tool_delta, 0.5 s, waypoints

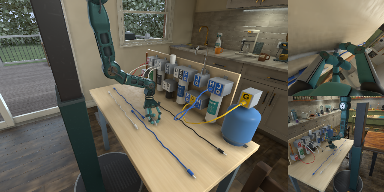R 66 571 733, 21 72 -67, 21 -70 -68, 28, tips 0 29 107, 16 9 152, -16 9 152. Base. Camera 579, 0 46 89, 100 0 0

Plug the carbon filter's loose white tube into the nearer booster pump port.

R500499500501500500481t500500500i478487488m523487487 B500500500
